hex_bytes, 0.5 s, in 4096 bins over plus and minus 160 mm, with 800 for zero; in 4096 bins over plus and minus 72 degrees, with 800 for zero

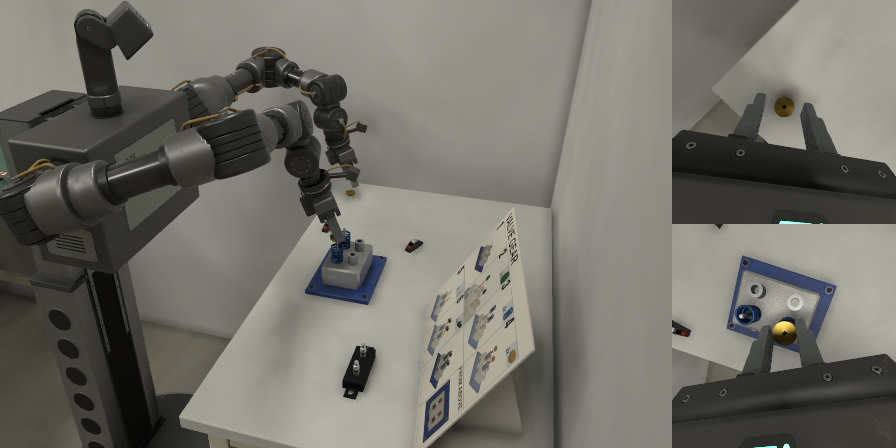R 0 694 1159, 33 94 8, 23 1 -97, 28. L 44 781 1614, 29 95 10, 32 0 -95, 44. Base. Camera 830, 0 50 87, 100 0 0

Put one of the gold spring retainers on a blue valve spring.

7E7803850800800800FFF8008008008008008009AB800800800
